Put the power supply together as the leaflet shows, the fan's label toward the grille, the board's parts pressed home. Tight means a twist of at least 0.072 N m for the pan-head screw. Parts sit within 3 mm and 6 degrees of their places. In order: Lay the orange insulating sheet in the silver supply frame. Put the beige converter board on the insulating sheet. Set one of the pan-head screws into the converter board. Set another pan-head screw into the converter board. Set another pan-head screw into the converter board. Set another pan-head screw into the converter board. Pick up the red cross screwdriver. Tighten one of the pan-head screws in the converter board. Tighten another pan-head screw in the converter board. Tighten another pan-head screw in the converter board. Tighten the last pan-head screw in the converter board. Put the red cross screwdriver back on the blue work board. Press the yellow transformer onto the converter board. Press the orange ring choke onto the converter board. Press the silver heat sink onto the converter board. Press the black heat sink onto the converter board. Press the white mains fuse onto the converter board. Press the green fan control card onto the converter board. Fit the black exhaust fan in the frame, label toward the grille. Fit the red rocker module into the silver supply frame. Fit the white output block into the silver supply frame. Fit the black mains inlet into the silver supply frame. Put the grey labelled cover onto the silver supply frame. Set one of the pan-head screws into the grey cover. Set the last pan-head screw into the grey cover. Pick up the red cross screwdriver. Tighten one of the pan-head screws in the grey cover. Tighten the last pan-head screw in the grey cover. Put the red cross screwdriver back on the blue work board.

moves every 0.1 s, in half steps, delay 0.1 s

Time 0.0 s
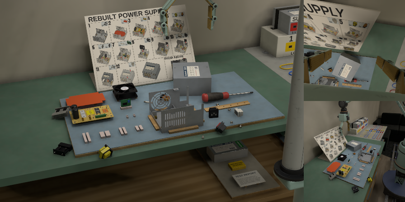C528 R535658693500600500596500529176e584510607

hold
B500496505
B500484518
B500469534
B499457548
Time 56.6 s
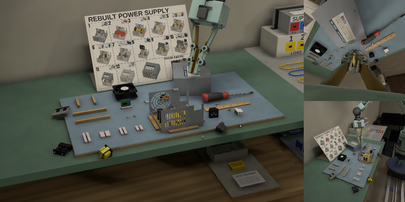C528 R543673631472585455587502450008e641526618

R604558473465468511500
R598562474464468509500
R591568478463470507500
R570560481469474506500
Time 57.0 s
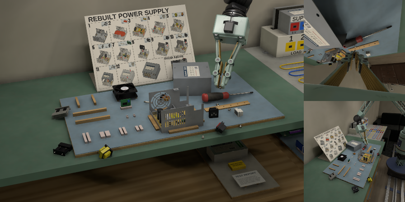C528 R565686626477568431595501469008e642538635

R538548490479482503500
R516530496
R503516498496496498500
hold
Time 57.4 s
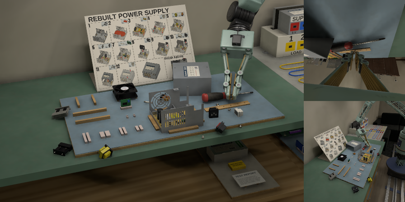C528 R570693625481561423597500477008e639548642

hold
hold
hold
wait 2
R498500488504498500500
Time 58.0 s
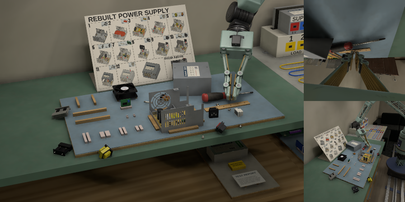C528 R570693625482561423597500477008e638548642

R495502475508498498500
R494502473
R496504484
R498504492
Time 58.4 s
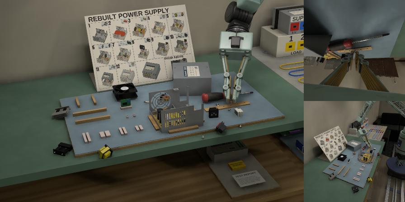C528 R569694620483564425598500478008e637545637

R498504492
R499504494
hold
R500502500496500500500
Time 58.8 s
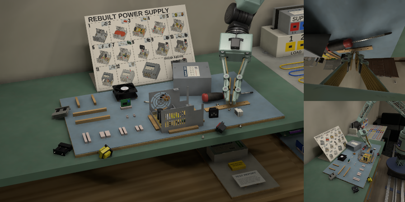C528 R569694619483564425598500478008e636545637

R501502502489500501500
R500504504482500505500
R500502504478500506500
R501504506476502507500
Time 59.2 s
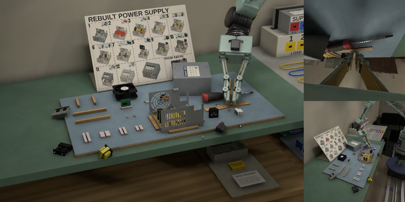C528 R569695619482555418598500478008e635552643

R501504506476502507500
R501504506478500506500
R503506505481500504500
R502504503488500502500
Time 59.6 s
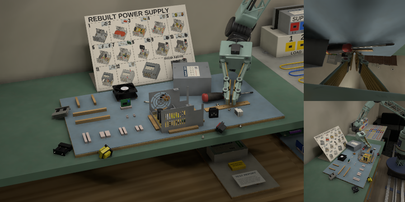C528 R569696621480541411598500478008e634563650

hold
R500500500
hold
R500500500500500500506
hold
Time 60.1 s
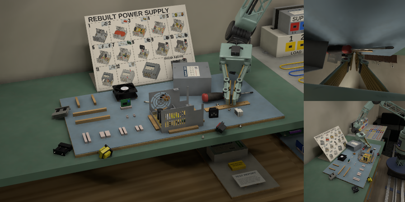C528 R569696621480539410598500478008e634565651

hold
hold
hold
hold
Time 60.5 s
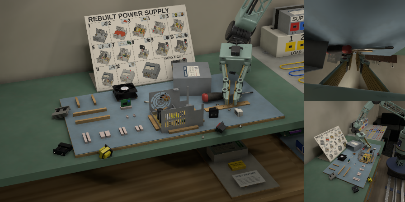C528 R569696621480539410598500478014e634565651

hold
hold
R502498503
R501496506
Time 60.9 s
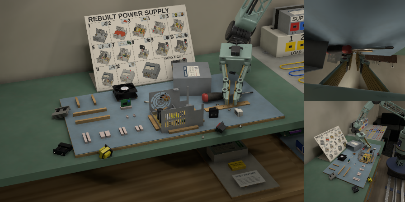C528 R569696621480539410598500478014e634565651

R501492511
R501486511
R504478507506490499500
R503472501515476498500
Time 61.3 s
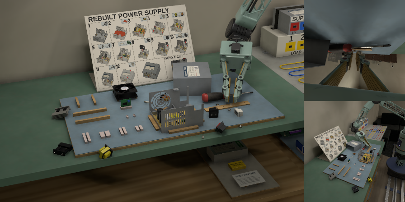C528 R570693623482540410598500481014e635563651

R502476495524462498500
R502486495530452499500
R502492495533446502500
R502496495534444504500
